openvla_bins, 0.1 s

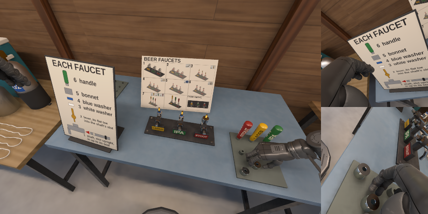R 411 242 583, 1 70 71, -95 -22 22, 38, tips 15 20 124, 24 73 125, 7 74 125, -10 41 66, -21 39 60. L -323 -20 295, 0 70 71, 16 70 -69, 96, tips 15 12 123, 21 -106 124, 4 -106 125, -13 -107 122, -28 -104 102. Base. Head -9 45. Camera 620, 0 -70 -71

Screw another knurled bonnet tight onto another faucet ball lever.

128 128 128 128 128 128 99 128 129 128 128 128 128 128 127 128 128 128 128 128 128 128 128 128 128 128 128 128 255 128 128 128 128 128 128 128 128 128 128 128 128 128 128 128 128 128 128 128 128
